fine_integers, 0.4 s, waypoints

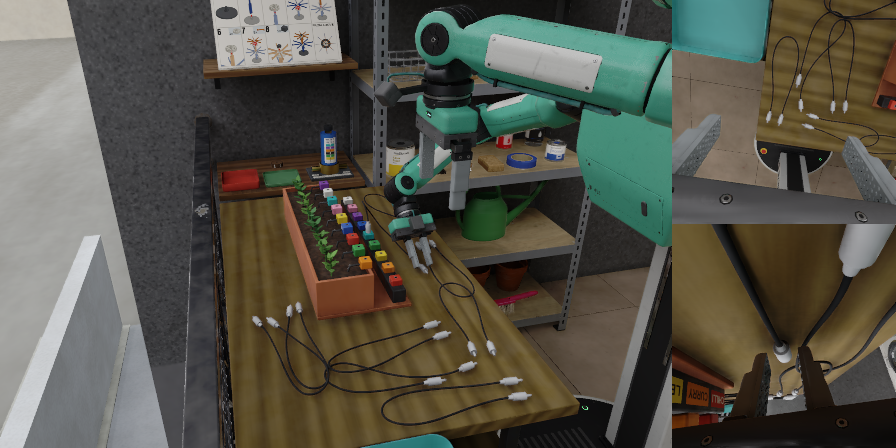R 453 -269 842, -9 70 -71, -99 -12 0, 26. L 608 186 1258, 0 0 -100, 0 -100 0, 110. Base. Camera 902 882 1569, -17 -88 -45, -98 20 -2
45340,-26931,84247,-18827,16660,7758,2560,60843,18574,125783,-31408,-6,26,11000,0,0,0

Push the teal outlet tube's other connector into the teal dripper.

45371,-26943,83756,-18813,16656,7768,0,60840,18580,125778,-31416,-6,11,11000,0,0,0
